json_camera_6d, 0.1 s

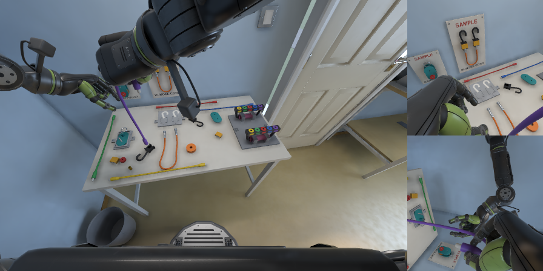R -165 -131 322, -27 -18 94, -94 25 -22, 3, tips 18 35 124, 15 60 126, 6 45 62, -10 43 56, -22 42 51. L -297 -111 453, 50 52 70, 9 77 -63, 22, tips 15 -21 125, 15 -72 125, 6 -44 74, -10 -40 66, -21 -39 60. Base. Head 0 50. Camera 1386, 0 -64 -77
{"right": {"position": [-0.165, -0.131, 0.322], "rotation": [0.196, 0.950, 0.241, -0.942, 0.251, -0.222], "gripper": 0.003, "thumb": [0.018, 0.035, 0.124], "index": [0.015, 0.060, 0.126], "middle": [0.006, 0.045, 0.062], "ring": [-0.010, 0.043, 0.056], "little": [-0.022, 0.042, 0.051]}, "left": {"position": [-0.297, -0.111, 0.453], "rotation": [0.863, -0.379, -0.335, 0.091, 0.768, -0.633], "gripper": 0.022, "thumb": [0.015, -0.021, 0.125], "index": [0.015, -0.072, 0.125], "middle": [0.006, -0.044, 0.074], "ring": [-0.010, -0.040, 0.066], "little": [-0.021, -0.039, 0.060]}, "base": [0.000, 0.000, 0.000], "head": [0.001, 0.872]}

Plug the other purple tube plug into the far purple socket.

{"right": {"position": [-0.165, -0.131, 0.322], "rotation": [0.197, 0.950, 0.243, -0.942, 0.252, -0.222], "gripper": 0.000, "thumb": [0.019, 0.045, 0.121], "index": [0.017, 0.050, 0.123], "middle": [0.006, 0.045, 0.063], "ring": [-0.010, 0.043, 0.056], "little": [-0.021, 0.041, 0.052]}, "left": {"position": [-0.298, -0.110, 0.452], "rotation": [0.863, -0.378, -0.335, 0.092, 0.769, -0.633], "gripper": 0.022, "thumb": [0.015, -0.021, 0.125], "index": [0.015, -0.072, 0.125], "middle": [0.006, -0.044, 0.074], "ring": [-0.010, -0.040, 0.066], "little": [-0.021, -0.039, 0.059]}, "base": [0.000, 0.000, 0.000], "head": [0.002, 0.872]}
